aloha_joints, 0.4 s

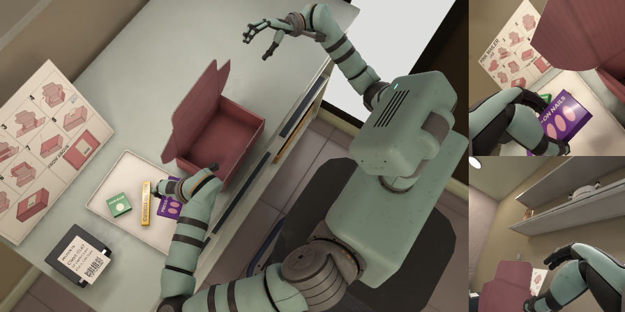R joints 18 25 17 101 128 -78 -1, 476 -219 1088, 11 92 -38, 68 21 70, 60, tips 13 3 105, 18 76 106, 4 76 105. L joints 45 54 -53 123 65 -115 125, 450 203 927, 0 0 -100, -94 -33 0, 53, tips 13 -5 105, 18 -70 105, 3 -70 105. Torso joints 297. Base. Camera 101 462 2162, 21 -33 -92, -82 -57 2
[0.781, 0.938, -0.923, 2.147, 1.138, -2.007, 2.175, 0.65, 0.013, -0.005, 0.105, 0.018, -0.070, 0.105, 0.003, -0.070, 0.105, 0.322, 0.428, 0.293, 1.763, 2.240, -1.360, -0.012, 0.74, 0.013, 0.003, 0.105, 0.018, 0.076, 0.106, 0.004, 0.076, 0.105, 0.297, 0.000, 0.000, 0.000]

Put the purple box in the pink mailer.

[0.775, 1.089, -0.882, 2.197, 1.111, -1.406, 1.324, 0.47, 0.014, -0.017, 0.105, 0.017, -0.064, 0.105, 0.003, -0.065, 0.105, 0.323, 0.428, 0.293, 1.761, 2.239, -1.360, -0.013, 0.74, 0.013, 0.003, 0.105, 0.018, 0.076, 0.106, 0.004, 0.076, 0.105, 0.297, 0.000, 0.000, 0.000]
